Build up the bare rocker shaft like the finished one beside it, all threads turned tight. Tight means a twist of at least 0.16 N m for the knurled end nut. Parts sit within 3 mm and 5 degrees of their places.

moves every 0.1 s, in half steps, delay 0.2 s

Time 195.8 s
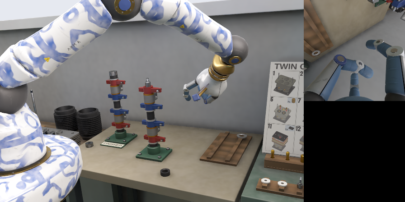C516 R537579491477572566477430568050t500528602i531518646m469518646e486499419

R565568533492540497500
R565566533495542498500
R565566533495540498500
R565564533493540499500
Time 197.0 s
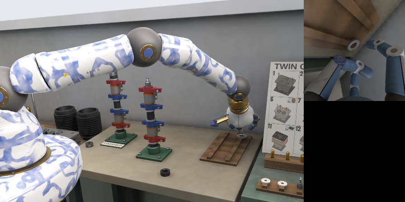C516 R571612506521579558527439574050t500528602i531518646m469518646e493525440

R498520501
R498538501
R500538500
R500524500
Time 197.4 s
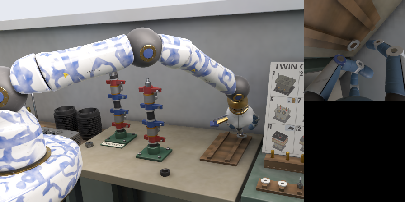C516 R571615506521579558527439574050t500528602i531518646m469518646e493528440

R498512501
R500504500
hold
hold
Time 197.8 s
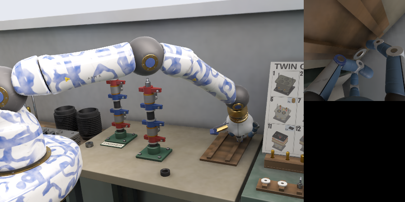C516 R571619507521579558527438574050t500528602i531518646m469518646e494531440

Ri497498501m503498501
hold
hold
Ri496497500m504497500
Ri496497500m504497500
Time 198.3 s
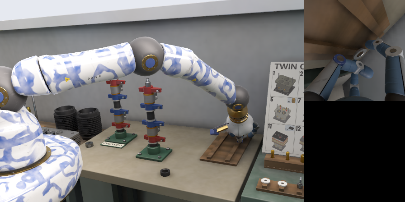C516 R571619506521579558527438574047t500528602i529517647m471517647e494531440

Ri495497500m505497500
Ri495497500m505497500
Ri495497499m505497499
Ri494497499m506497499
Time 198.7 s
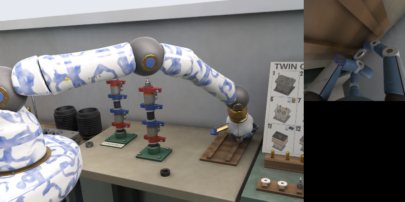C516 R571619506521579558527438574040t500528602i525514648m475514648e494531440

Ri492497498m507497498
Ri492498497m508498497
Ri491499497m509499497
Ri491500497m509500497
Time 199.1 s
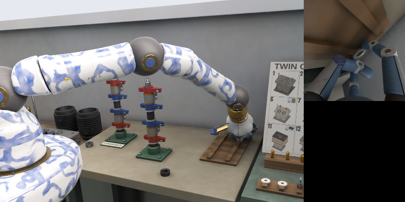C516 R571619506521579558527438574038t500528602i523512648m476512648e494531440

Ri490501497m510501497
R493490499498498501500
R482470495498492501500
R469446491496484502500
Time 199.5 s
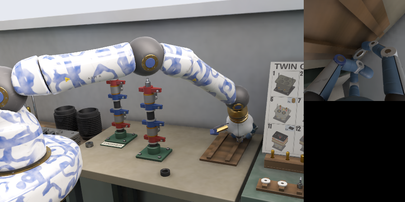C516 R571619506521579558527439574038t500528602i523513647m477513647e493530440

R455426486495476503500
R446418484495472503500
R438414481494470501500
R433416481495470503500
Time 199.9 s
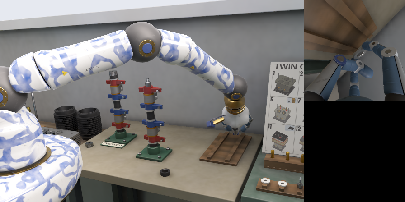C516 R563607504513581557518441579038t500528602i523514647m477513647e491515437

R431418482495470503500e466422485
R429418481496468502500e464426484
R429418481498468501500e462430481
R428418479501470502500
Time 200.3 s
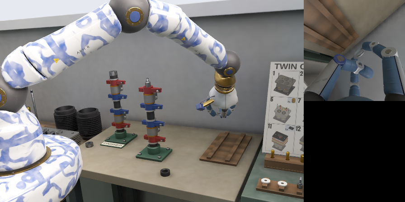C516 R549590500501583556500444583039t500528602i523514647m477513647e484497432

R428420479502470504500
R426422480502470504500
R424422481504468503500
R424424481504468503500
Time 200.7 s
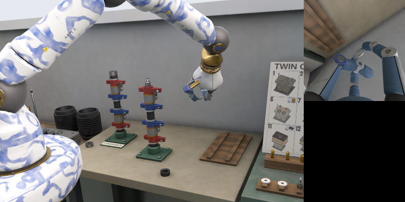C516 R533574496489583555483444581039t500528602i523514647m477513647e475484427

R422428482506470504500
R419434483507470505500
R416440487508468507500
R418456495508468507500
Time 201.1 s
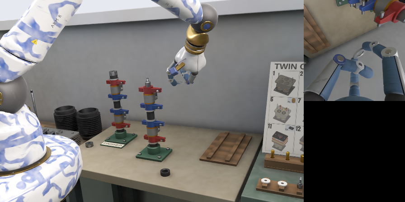C516 R517559492477581554467441574038t500528602i523514647m477513647e465474422

R424478503507470505500
R438496510504476505500
R454510511502484504500
R472512511501490502500
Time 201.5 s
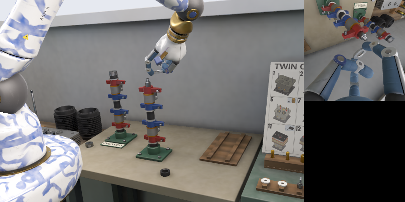C516 R500551492463577552454437562039t500528602i523514647m477513647e460470421

hold
R498502501
hold
hold
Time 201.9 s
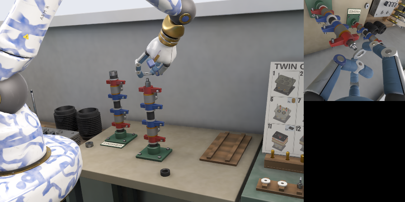C516 R495553493459577550451436559038t500528602i523514647m477513647e460470422

R501510497
R504520494497498499500
R504524494
R502520499499500498500
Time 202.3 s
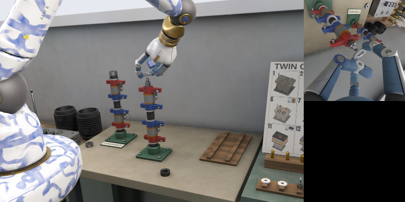C516 R495555493459577549451436559039t500528602i523514647m477513647e461470422

R500516500
R498510501
R500506500
hold
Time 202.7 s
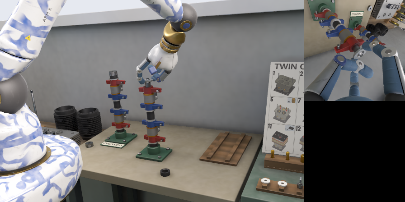C516 R495559492460577549450437559038t500528602i523514647m477513647e462471422

hold
hold
R500504500
R500508500
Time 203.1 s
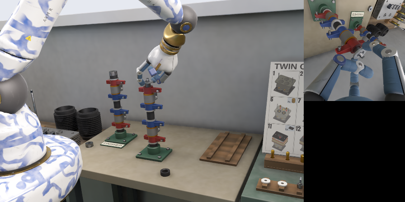C516 R495559492460578549450437559039t500528602i523514647m477513647e462472422

R500512500
R498514501
R498510501
R500504500
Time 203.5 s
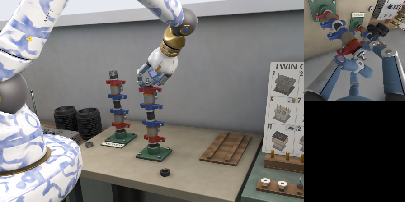C516 R495562492460578549450437559039t500528602i523514647m477513647e463472422

hold
hold
Ri504502500m496502500
Ri503502499m497502499
hold
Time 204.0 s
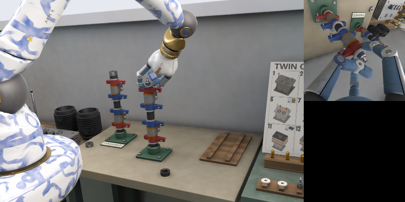C516 R495562492460578549450437559039t500528602i523514647m477513647e464472422

Ri504502500m496502500
Ri505502500m495503500
hold
hold
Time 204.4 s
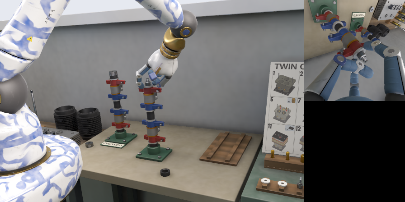C516 R495562492460578549450437559044t500528602i527516647m473516647e464472422

hold
hold
R516490483500504500500
R534484468499510498500
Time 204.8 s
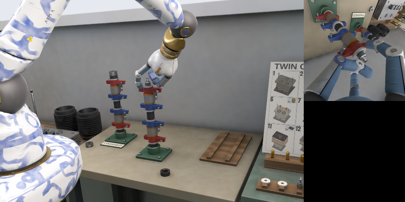C516 R495562492460578549450437559050t500528602i531518647m470518647e464472422

R544492459496514497500
R548508457494516496500
R542532458489514492500
R530554457484512490500
